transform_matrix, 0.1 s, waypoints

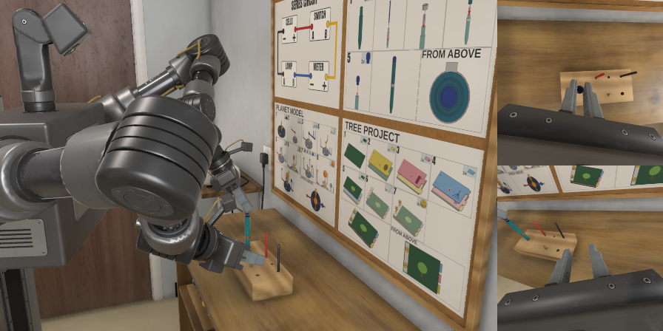R 476 -128 157, 68 54 -50, 62 -78 0, 30. L 484 144 167, 51 0 -86, 0 -100 0, 12. Camera 424 -907 540, 6 97 -24, 100 -7 -1
right matrix: 0.394 0.622 0.676 0.476 0.312 -0.783 0.538 -0.128 0.864 -0.001 -0.503 0.157; gripper: 0.030
left matrix: 0.861 0.005 0.509 0.484 0.004 -1.000 0.003 0.144 0.509 0.000 -0.861 0.167; gripper: 0.012

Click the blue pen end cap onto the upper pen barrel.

right matrix: 0.391 0.622 0.678 0.477 0.309 -0.783 0.540 -0.128 0.867 -0.001 -0.498 0.157
left matrix: 0.863 0.014 0.505 0.483 0.015 -1.000 0.003 0.145 0.505 0.005 -0.863 0.158; gripper: 0.000
